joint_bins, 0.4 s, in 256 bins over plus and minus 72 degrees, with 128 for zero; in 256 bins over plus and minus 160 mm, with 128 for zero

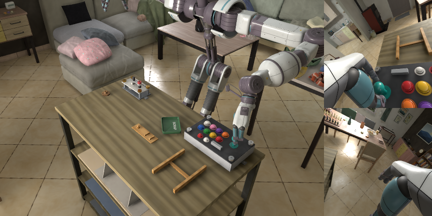R joints 117 98 -64 138 -98 99 -119, 419 -459 1312, -1 0 -100, 90 -44 -1, 119, tips 21 -14 152, 30 130 154, 6 130 155. L joints 105 100 -102 112 54 -55 58, 524 680 1005, -1 0 -100, -84 -55 1, 23, tips 21 -28 153, 22 -88 155, 9 -54 92. Torso joints 520. Base. Camera 1390 1165 1862, -52 -61 -60, -76 65 0

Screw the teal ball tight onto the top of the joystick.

129 128 129 128 128 129 128 255 128 128 128 128 128 128 128 128 128 128 115 130 128 121 82 194 49 128 128 128 128 128 128 128 128 128 126 128 128 128
